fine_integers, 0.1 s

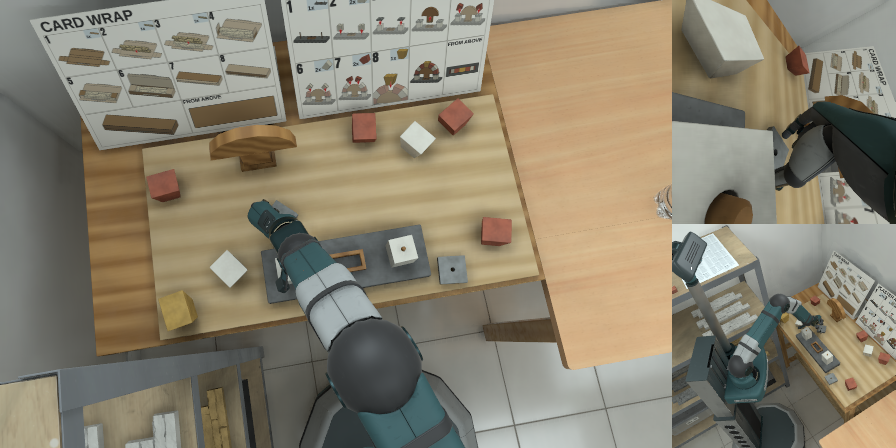R 465 492 33, 36 -8 -93, 23 97 0, 38, tips 15 10 124, 15 84 125, 6 44 75. Base. Camera 270 297 1087, 21 7 -98, 35 -94 1
46472,49152,3278,3189,27515,-576,3811,1523,1041,12418,1490,8350,12537,619,4353,7485,0,0,0

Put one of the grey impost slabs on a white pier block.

46478,49172,2460,3207,27491,-565,3506,1523,941,12418,1491,7851,12537,620,4348,7490,-4,1,0
